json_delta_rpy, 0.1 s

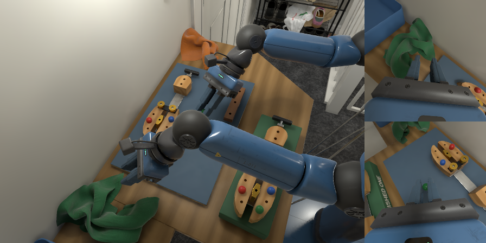R 476 67 92, 33 63 -70, 89 -46 0, 17. L 571 327 109, 61 36 -70, 51 -86 0, 28. Base. Camera 320 488 672, 28 -51 -82, -91 -40 -6

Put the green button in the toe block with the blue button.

{"right": {"position": {"x": 16.9, "y": 15.8, "z": 1.9}, "rotation": {"roll": 0.0, "pitch": 0.1, "yaw": 0.9}, "grip": 0.07}}
